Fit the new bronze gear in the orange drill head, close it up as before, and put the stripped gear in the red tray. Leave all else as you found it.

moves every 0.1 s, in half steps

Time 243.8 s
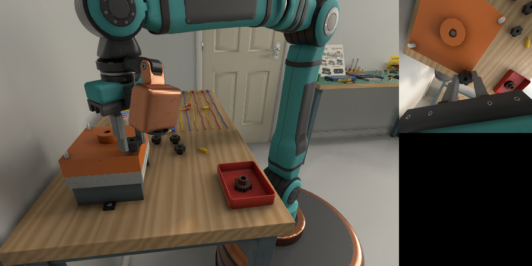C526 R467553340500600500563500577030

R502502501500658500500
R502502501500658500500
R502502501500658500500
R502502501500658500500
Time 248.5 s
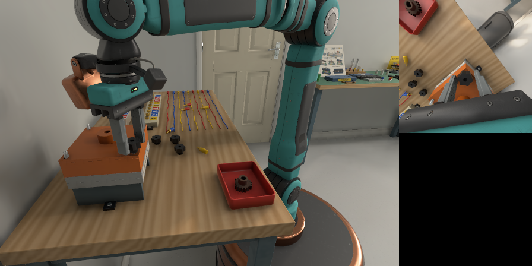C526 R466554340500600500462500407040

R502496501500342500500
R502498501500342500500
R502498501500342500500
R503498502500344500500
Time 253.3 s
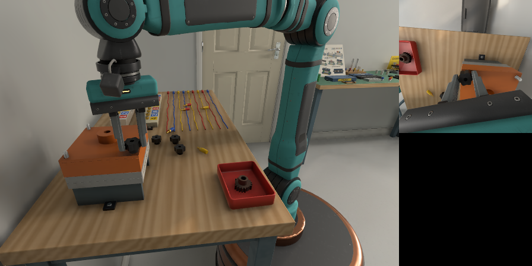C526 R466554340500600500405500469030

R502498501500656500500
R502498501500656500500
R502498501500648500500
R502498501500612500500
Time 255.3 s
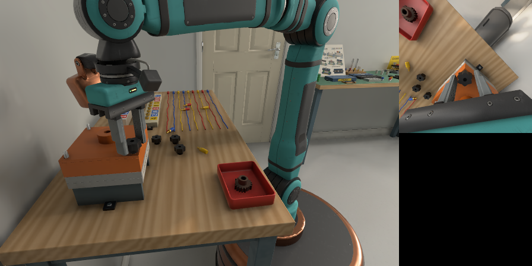C526 R466554340500600500463500407040

R503496502499344502500
R503496502500344500500
R502498501500344500500
R501498503500342500500
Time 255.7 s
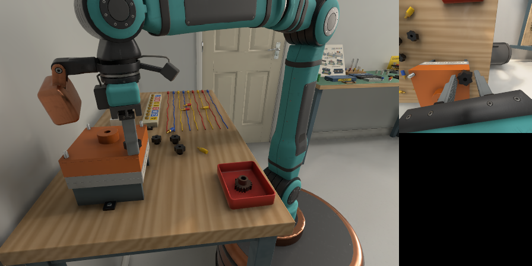C526 R466554340500600500542500409040

R501498503500342500500
R502498504500342500500
R503498502500344500500
R503498502498344499500
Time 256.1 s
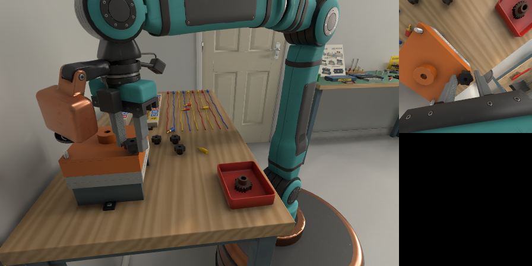C526 R466554340500600501595500470040

R502496501498344499500
R502496501498344499500
R502496501500344500500
R502498501500344500500
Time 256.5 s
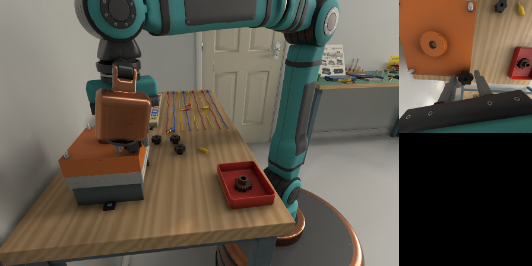C526 R466554340500600500592500540040

R503498502500344500500
R503498502500344500500
R503498502500344500500
R502498501500344500500
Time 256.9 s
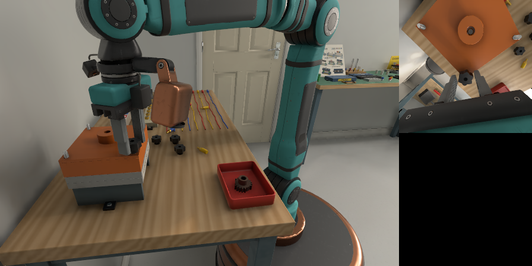C526 R467554340500600500523500597040

R502498501500350500500
R502498501500388500500
hold
hold
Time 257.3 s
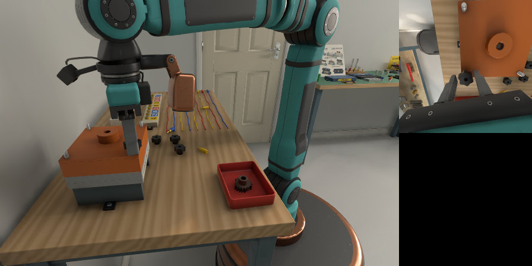C526 R467554340500600499467500594040

hold
hold
hold
R501496503500544500460
R501496503500590500500
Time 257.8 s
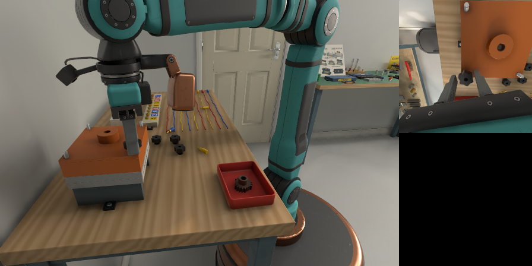C526 R466554340500600500467500595032

R502496501500632500500
R502496501500650500500
R502496501500656500500
R502496501500656500500
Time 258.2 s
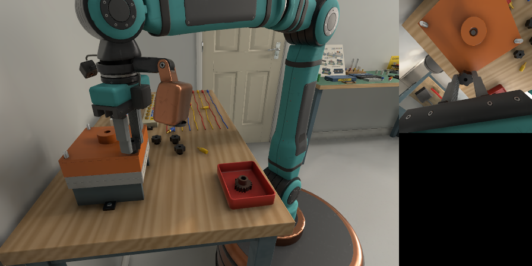C526 R466554340500600500537500593030

R502496501500656500500
R502496501500656500500
R502496501500656500500
R503496499500656500500
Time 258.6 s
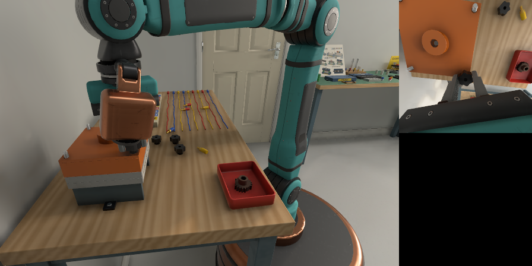C526 R466554340500600500593500536030

R503496499500656500500
R503496499500658500500
R503496499500658500500
R502496501500658500500
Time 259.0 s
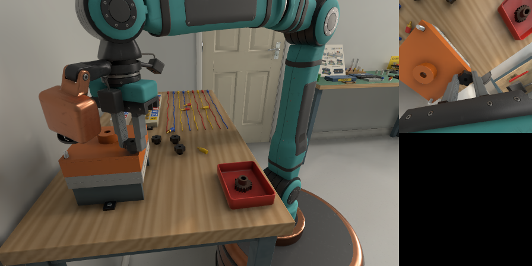C526 R467554340500600500590500456030

R502496501500656500500
R502496501500656500500
R502496501500656500500
R502496501499656502500
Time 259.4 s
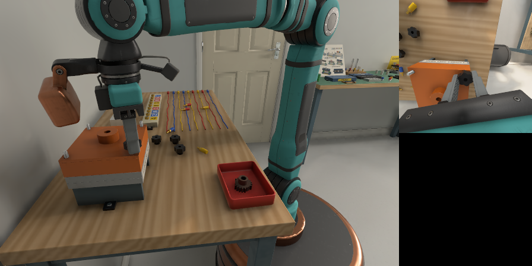C526 R467554340500600500529500404030

R502496501499656502500
R502496501499658502500
R502496501499658502500
R502496501499658502500
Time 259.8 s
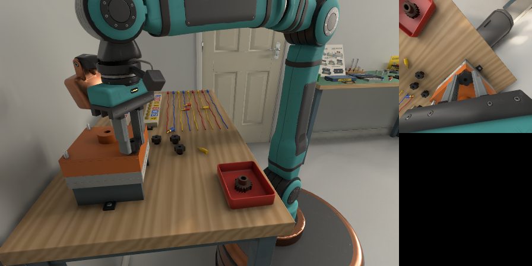C526 R467554340500600500449500414030

R502494501499656502500
R502494501499656502500
R502494501499656502500
R502494501500656500500
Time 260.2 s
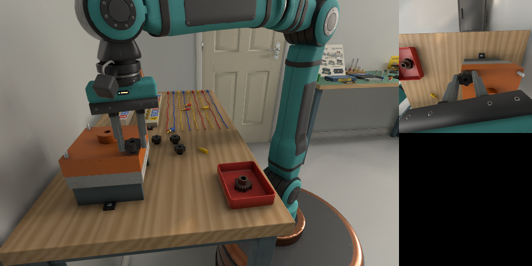C526 R467554340500600500402500478030

R502494501500656500500
R502494501500650500500
R502494501500612500500
hold
